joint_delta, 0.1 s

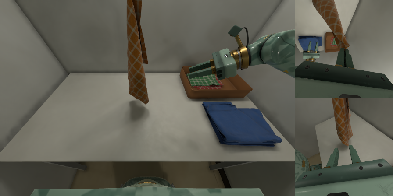R joints 80 68 -61 114 136 -63 -17, 483 -178 329, 25 81 -53, 95 -30 0, 33. L joints 138 17 -90 62 142 -97 173, 571 37 571, 46 -39 -80, 89 12 45, 3. Torso joints 319. Base. Head 0 49. Camera 152 0 552, 66 0 -75, 0 -100 0

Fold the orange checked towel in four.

R500500500500500500499500 L550495398499561564503503 B500500500
